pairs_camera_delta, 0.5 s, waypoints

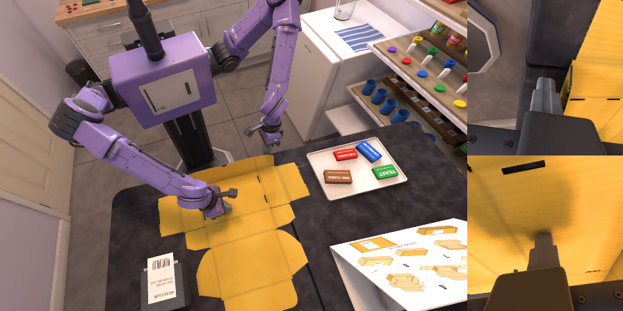R -22 184 758, 44 38 81, -26 -81 52, 0. L 127 -9 834, -1 71 71, 24 69 -68, 0. Base. Camera 760, -7 -51 -85

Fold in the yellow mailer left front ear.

R: position x=+1 y=+6 z=+11 rotation rx=+0.5 ry=-0.6 rz=+0.1 | L: position x=+2 y=+4 z=+0 rotation rx=+0.5 ry=-0.2 rz=+0.1 grip=+40 | base forward=+0 left=+0 turn_left=+0.0
